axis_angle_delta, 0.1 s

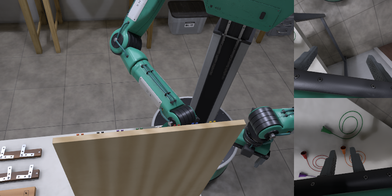R 522 -44 42, 9 -3 -100, 27 96 -1, 31. L 464 188 126, 0 0 -100, 0 100 0, 110. Base. Camera 1002 31 923, -59 -23 -77, -44 90 7

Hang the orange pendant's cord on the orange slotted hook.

right position: 0.0 0.0 -2.3; rotation: 0.37 0.09 -0.93 0.1
left position: 0.0 0.0 0.0; rotation: 0.47 -0.88 -0.07 0.1
base: 0.0 0.0 0.0
